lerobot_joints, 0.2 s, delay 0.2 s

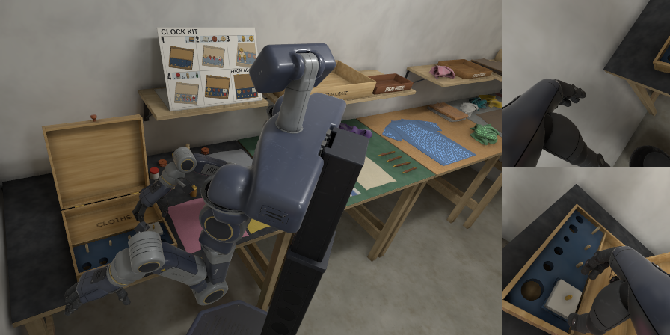R joints 28 22 -64 105 27 -77 -9, 412 14 102, 0 0 -100, 61 79 0, 60, tips 15 9 124, 24 84 125, 6 84 125, -10 41 66, -21 39 59. L joints 2 8 50 136 11 -108 -22, 309 382 195, 0 0 -100, -91 -42 0, 96, tips 15 12 123, 21 -106 124, 4 -106 125, -13 -107 122, -28 -104 102. Torso joints 615. Base. Camera -90 742 996, 21 -78 -59, -92 -36 15
{"right_j1.pos": 27.8, "right_j2.pos": 21.9, "right_j3.pos": -63.8, "right_j4.pos": 104.9, "right_j5.pos": 27.0, "right_j6.pos": -76.9, "right_j7.pos": -8.9, "right_grip.pos": 62, "right_thumb_x.pos": 15.1, "right_thumb_y.pos": 9.4, "right_thumb_z.pos": 124.3, "right_index_x.pos": 24.1, "right_index_y.pos": 83.9, "right_index_z.pos": 125.2, "right_middle_x.pos": 6.5, "right_middle_y.pos": 84.2, "right_middle_z.pos": 125.1, "right_ring_x.pos": -9.9, "right_ring_y.pos": 40.6, "right_ring_z.pos": 65.7, "right_little_x.pos": -21.2, "right_little_y.pos": 39.4, "right_little_z.pos": 59.2, "left_j1.pos": 1.7, "left_j2.pos": 8.4, "left_j3.pos": 50.3, "left_j4.pos": 135.9, "left_j5.pos": 11.2, "left_j6.pos": -107.7, "left_j7.pos": -21.9, "left_grip.pos": 100, "left_thumb_x.pos": 15.0, "left_thumb_y.pos": 12.0, "left_thumb_z.pos": 123.1, "left_index_x.pos": 21.1, "left_index_y.pos": -105.7, "left_index_z.pos": 124.2, "left_middle_x.pos": 4.0, "left_middle_y.pos": -106.2, "left_middle_z.pos": 125.3, "left_ring_x.pos": -12.5, "left_ring_y.pos": -106.9, "left_ring_z.pos": 121.5, "left_little_x.pos": -28.1, "left_little_y.pos": -104.4, "left_little_z.pos": 102.2, "t1.pos": 615.0, "forward.pos": 0.0, "left.pos": 0.0, "turn_left.pos": 0.0}

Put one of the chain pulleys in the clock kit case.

{"right_j1.pos": 27.0, "right_j2.pos": 22.7, "right_j3.pos": -63.3, "right_j4.pos": 105.4, "right_j5.pos": 27.5, "right_j6.pos": -77.8, "right_j7.pos": -8.1, "right_grip.pos": 63, "right_thumb_x.pos": 15.1, "right_thumb_y.pos": 9.7, "right_thumb_z.pos": 124.3, "right_index_x.pos": 24.0, "right_index_y.pos": 83.7, "right_index_z.pos": 125.2, "right_middle_x.pos": 6.4, "right_middle_y.pos": 83.6, "right_middle_z.pos": 125.2, "right_ring_x.pos": -9.9, "right_ring_y.pos": 40.6, "right_ring_z.pos": 65.8, "right_little_x.pos": -21.3, "right_little_y.pos": 38.6, "right_little_z.pos": 59.8, "left_j1.pos": 1.7, "left_j2.pos": 8.4, "left_j3.pos": 50.3, "left_j4.pos": 135.8, "left_j5.pos": 11.2, "left_j6.pos": -107.7, "left_j7.pos": -21.9, "left_grip.pos": 100, "left_thumb_x.pos": 15.0, "left_thumb_y.pos": 12.0, "left_thumb_z.pos": 123.1, "left_index_x.pos": 21.1, "left_index_y.pos": -105.7, "left_index_z.pos": 124.2, "left_middle_x.pos": 4.0, "left_middle_y.pos": -106.2, "left_middle_z.pos": 125.3, "left_ring_x.pos": -12.6, "left_ring_y.pos": -106.9, "left_ring_z.pos": 121.5, "left_little_x.pos": -28.2, "left_little_y.pos": -104.4, "left_little_z.pos": 102.2, "t1.pos": 615.0, "forward.pos": 0.0, "left.pos": 0.0, "turn_left.pos": 0.0}
